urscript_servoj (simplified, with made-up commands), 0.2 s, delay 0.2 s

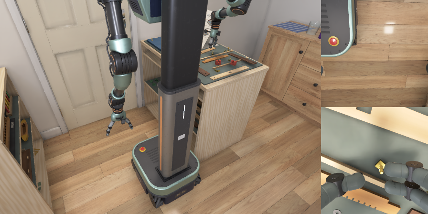R joints -15 59 74 64 -67 45, 324 -612 869, 0 0 -100, 50 -87 0, 21, tips 0 -19 129, 12 19 131, -12 19 131. L joints -32 4 66 0 -35 -89, 80 284 609, 0 6 -100, 3 100 6, 126, tips 0 75 145, 12 -74 147, -12 -74 147. Torso joints 858. Base. Camera -793 500 1480, 68 -39 -62, -50 -87 0
right: servoj([-0.2673, 1.0301, 1.2928, 1.1160, -1.1713, 0.7873])
right: rq_move(212)
right: set_thumb([0.000, -0.019, 0.129])
right: set_index([0.012, 0.019, 0.131])
right: set_middle([-0.012, 0.019, 0.131])
left: servoj([-0.5565, 0.0701, 1.1566, -0.0012, -0.6047, -1.5596])
left: rq_move(0)
left: set_thumb([0.000, 0.075, 0.145])
left: set_index([0.012, -0.074, 0.147])
left: set_middle([-0.012, -0.074, 0.147])
set_torso([0.858])
set_base([0.000, 0.000, 0.0000])

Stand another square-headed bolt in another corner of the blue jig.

right: servoj([-0.2960, 1.0613, 1.2540, 1.1733, -1.1363, 0.8538])
right: rq_move(213)
right: set_thumb([0.000, -0.020, 0.129])
